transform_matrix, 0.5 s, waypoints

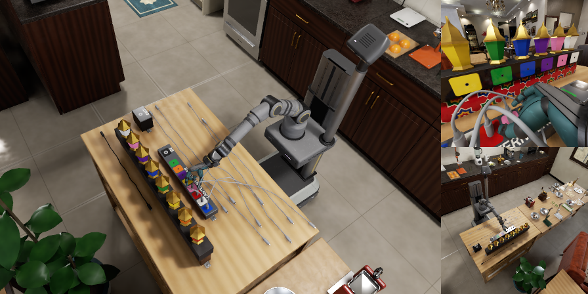R 757 50 67, 55 52 -66, 69 -72 0, 26, tips 13 12 105, 13 64 105, 5 36 63. Base. Camera 1178 745 1444, -38 -47 -80, -82 57 5
matrix: 0.476 0.689 0.547 0.757 0.455 -0.724 0.518 0.050 0.753 0.002 -0.658 0.067; gripper: 0.026; thumb: 0.013 0.012 0.105; index: 0.013 0.064 0.105; middle: 0.005 0.036 0.063
base: 0.000 0.000 0.000

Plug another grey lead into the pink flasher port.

matrix: 0.475 0.689 0.547 0.758 0.454 -0.724 0.519 0.053 0.754 0.002 -0.657 0.067; gripper: 0.014; thumb: 0.013 0.021 0.105; index: 0.013 0.056 0.106
